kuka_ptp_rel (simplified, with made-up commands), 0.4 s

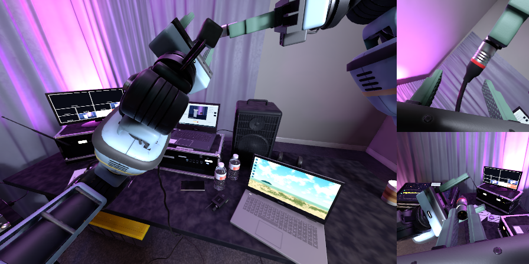R joints 109 12 -33 76 -75 72 -26, 471 35 753, 5 98 -20, 98 -1 19, 16. L joints 87 17 -38 124 -14 -75 -19, 495 112 747, 86 -8 50, 40 -50 -77, 66. Torso joints 491. Head 14 26. Camera 138 23 696, 87 22 -44, 25 -97 0

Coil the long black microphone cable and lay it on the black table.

R: PTP_REL {A1 0.42, A2 4.50, A3 -1.25, A4 3.26, A5 3.82, A6 -0.50, A7 44.48}
R: GRIP(0.0)
L: PTP_REL {A1 1.03, A2 -7.70, A3 -0.14, A4 -3.11, A5 -7.83, A6 -7.64, A7 4.66}
